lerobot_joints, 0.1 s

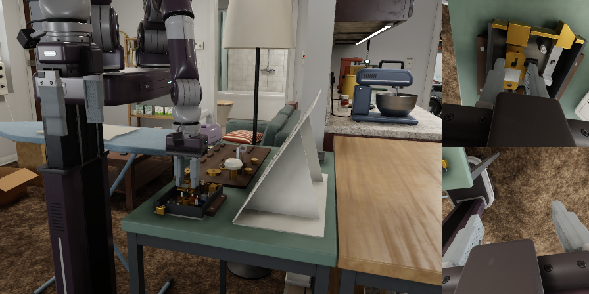R joints 66 14 18 118 1 30 -67, 189 -477 248, 1 1 -100, 0 -100 -1, 94. L joints -59 58 17 84 0 20 142, 283 -178 46, 0 -1 -100, 99 -10 0, 29. Torso joints 872. Base. Camera 532 -983 352, -19 95 -25, 98 20 1
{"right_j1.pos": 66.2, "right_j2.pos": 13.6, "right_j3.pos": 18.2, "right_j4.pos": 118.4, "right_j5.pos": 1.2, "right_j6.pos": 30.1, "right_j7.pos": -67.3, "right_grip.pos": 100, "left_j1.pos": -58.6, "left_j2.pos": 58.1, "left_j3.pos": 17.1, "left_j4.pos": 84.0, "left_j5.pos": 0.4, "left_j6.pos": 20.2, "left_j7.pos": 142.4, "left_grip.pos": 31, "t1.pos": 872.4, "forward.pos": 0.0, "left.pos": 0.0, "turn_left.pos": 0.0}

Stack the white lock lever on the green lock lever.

{"right_j1.pos": 66.2, "right_j2.pos": 13.7, "right_j3.pos": 18.2, "right_j4.pos": 118.4, "right_j5.pos": 1.2, "right_j6.pos": 30.1, "right_j7.pos": -67.4, "right_grip.pos": 100, "left_j1.pos": -58.6, "left_j2.pos": 58.4, "left_j3.pos": 17.3, "left_j4.pos": 83.9, "left_j5.pos": 0.4, "left_j6.pos": 20.0, "left_j7.pos": 142.6, "left_grip.pos": 0, "t1.pos": 872.4, "forward.pos": 0.1, "left.pos": 0.0, "turn_left.pos": 0.0}
